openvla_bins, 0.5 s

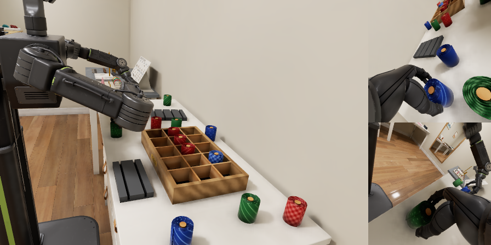R -302 5 1083, -10 93 36, -58 -35 73, 60, tips 12 3 105, 20 76 106, 6 76 105, -9 34 55, -18 33 50. L -333 -174 1534, -9 93 37, -91 -22 35, 58, tips 13 -5 105, 20 -77 106, 5 -75 105, -8 -34 55, -18 -33 50. Base. Camera 488, 9 -93 -36

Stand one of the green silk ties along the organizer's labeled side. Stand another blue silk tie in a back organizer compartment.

128 128 128 128 128 128 166 127 126 127 128 126 127 128 124 128 128 128 129 128 128 129 128 128 128 128 128 128 173 128 132 128 128 128 128 128 129 129 128 128 129 128 128 129 128 128 128
